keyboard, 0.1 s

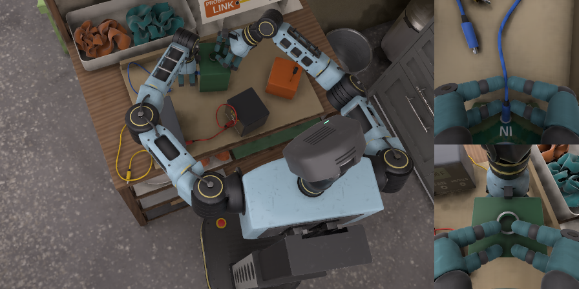R 89 1255 735, -63 78 -7, -12 -1 99, 11, tips 18 -14 109, 19 14 109, -19 14 109, -19 -13 109. L -17 1374 726, 0 100 0, -11 0 99, 0, tips 19 8 109, 19 -9 109, -19 -12 109, -19 11 109. Base. Camera 2285, 6 94 33, 100 -7 0

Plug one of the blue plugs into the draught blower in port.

R> r3 L> z15 thumb 0 6 1 index 0 -7 2 middle 0 -6 2 ring 0 6 2
